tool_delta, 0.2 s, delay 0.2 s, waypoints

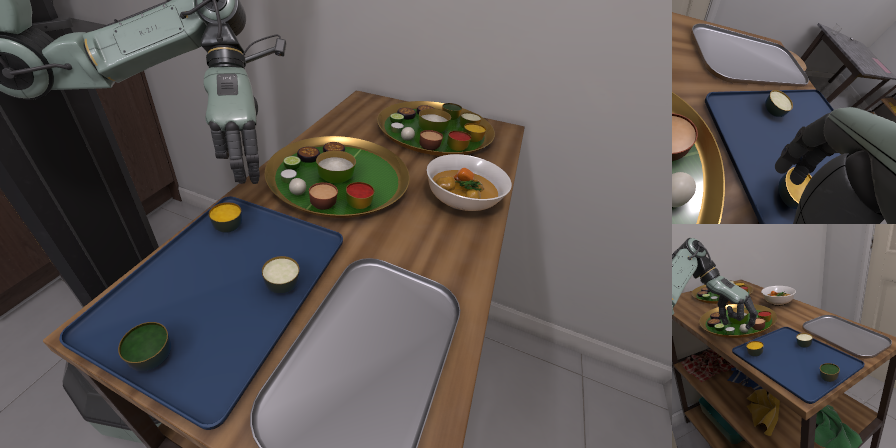R -154 363 594, 1 100 0, 15 0 -99, 68, tips 19 13 148, 31 100 150, 8 100 150, -13 48 79. Base. Camera 456, 2 65 76, 100 -4 0

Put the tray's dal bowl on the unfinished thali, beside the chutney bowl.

R451546503499499524500t500500500i500500500m500500500r500500500 B500500500
